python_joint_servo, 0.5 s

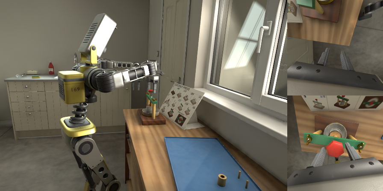R joints 101 -2 -97 50 103 -91 -126, 537 21 234, 0 0 -100, -4 -100 0, 64. L joints 99 39 -100 71 98 -88 -87, 548 266 201, 0 0 -100, -88 47 0, 36. Torso joints 425. Base. Camera -328 -1094 546, 56 79 -24, 82 -57 3
right.servo_j([1.759, -0.038, -1.697, 0.868, 1.798, -1.593, -2.201])
right.gripper.move(0.064)
left.servo_j([1.730, 0.689, -1.741, 1.237, 1.711, -1.543, -1.520])
left.gripper.move(0.036)
torso.move(0.425)
base.move(0.000, 0.000, 0.000)

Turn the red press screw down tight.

right.servo_j([1.759, -0.038, -1.697, 0.869, 1.797, -1.593, -2.192])
right.gripper.move(0.036)
